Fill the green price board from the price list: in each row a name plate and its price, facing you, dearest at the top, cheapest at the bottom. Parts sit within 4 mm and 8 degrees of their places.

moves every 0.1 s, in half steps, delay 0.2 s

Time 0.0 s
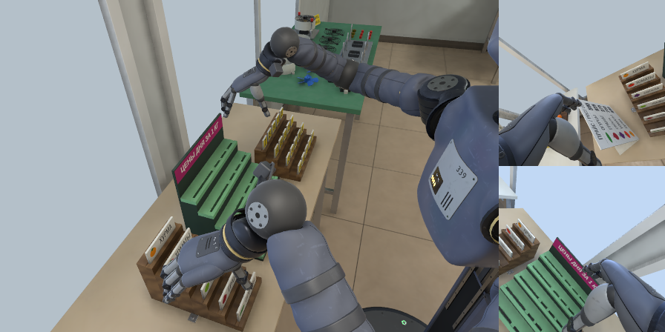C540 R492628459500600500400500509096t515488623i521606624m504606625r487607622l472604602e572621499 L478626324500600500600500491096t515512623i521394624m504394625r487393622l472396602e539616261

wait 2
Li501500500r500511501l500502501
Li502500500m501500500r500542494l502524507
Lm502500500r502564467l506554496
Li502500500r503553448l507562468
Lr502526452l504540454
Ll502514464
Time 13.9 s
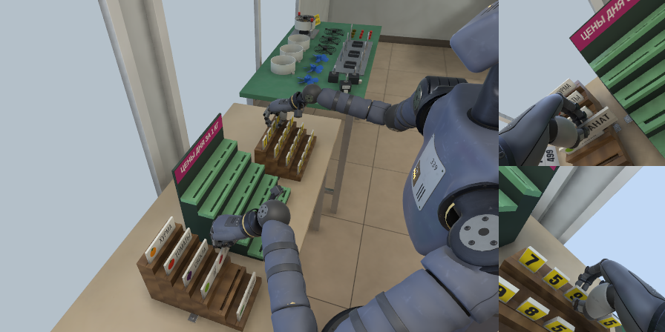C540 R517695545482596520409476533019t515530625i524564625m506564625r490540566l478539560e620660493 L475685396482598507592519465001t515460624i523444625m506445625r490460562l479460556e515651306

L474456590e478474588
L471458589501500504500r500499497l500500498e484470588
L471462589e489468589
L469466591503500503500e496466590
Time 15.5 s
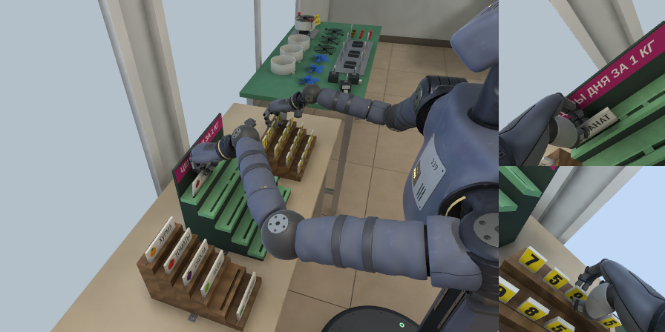C540 R517695545482596520409476533019t515530625i524564625m506564625r490540566l478539560e619660493 L458669444476597509590526465001t515461624i524445625m506445625r490457556l478458551e511632352

L500506500e494490497
L499510499e496492501
L497512500e499494501
L493514501e498492507
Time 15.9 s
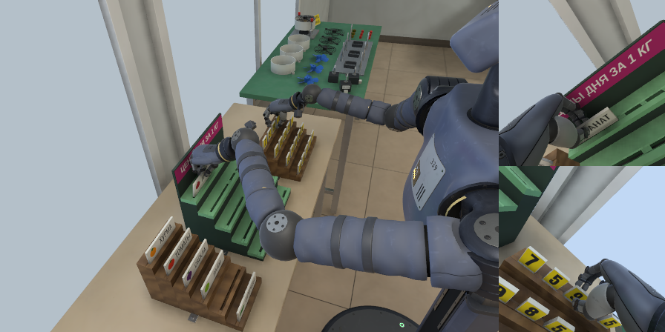C540 R517695545482596520409476533019t515530625i524564625m506564625r490540566l478539560e619660493 L458670445476596511590526465001t515461624i524445625m506445625r490457556l478458551e510630351

L490514504e501492510
hold
hold
L500504500
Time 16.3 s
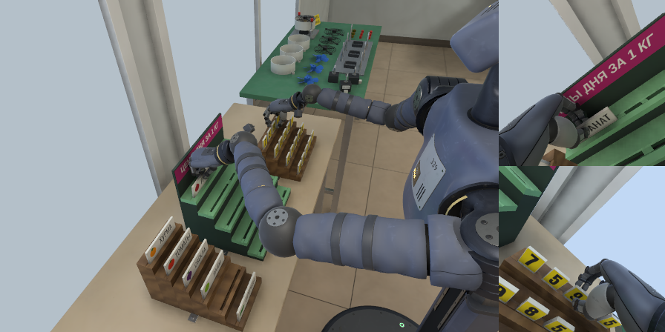C540 R517695545482596520409476533019t515530625i524564625m506564625r490540566l478539560e619660493 L456673445476597511590526465001t515460624i524445625m506445625r490457556l478458551e510628352

hold
Rt500505500i500497500m500497500 Lt501486495i498507498m500507497
R499500501497500497500i500496501m500496501 L500502500500500503500t500495498i499502499m500502499
R499500501497500494500t500505500i500496500 L500502500501498507500t500501500i500499500m500499500
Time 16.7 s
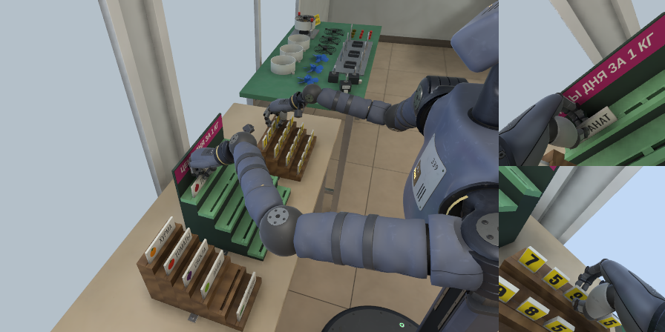C540 R517695545482596520409476533018t515531625i524563625m506563625r490540566l478539560e619660493 L456673445476596511590526464001t515460624i524444625m506445625r490457556l478458551e510629352

R498498504497500494500t500505500i500495500m500495500 L501500499505498514500t500502500i500498500m499498500
R500498503496500493500t500505500i500494500m500494500 L501496499506500519500t500503500i500497500m500497500
R499498501498502491500t500505500i500495500m500494500 L501478499504500513500t500504500i500496500m500496500
R499496499498502491500t500505500i500494500m500495500 L499462493t500508500i500494500m500494500r500500503l500502504
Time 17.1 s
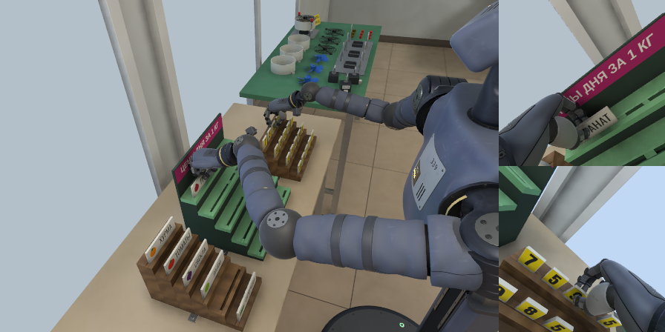C540 R517695545486597517408481533006t515537625i524558626m506557626r490540566l478539560e618658495 L456673445467593514587536466006t515463624i524442625m506442626r490457556l478458551e510630350

R500484500t500504499i500497499m500498499 L494462467499500499500t500506500i500496500m500496500r500501504l500501503
R499468499t501512496i499495498m500495497r500500498l501500498 L490476436496500496500r500502507l501502506e476482438
R493446495t502520492i498492496m500492495r500500497 L482492410497500494500m500499500r500501504l501500503e474488415
R485426489501500501500t502522491i497491496m499491495l501500497 L479506397499500493500r500499504l500500503e480498404
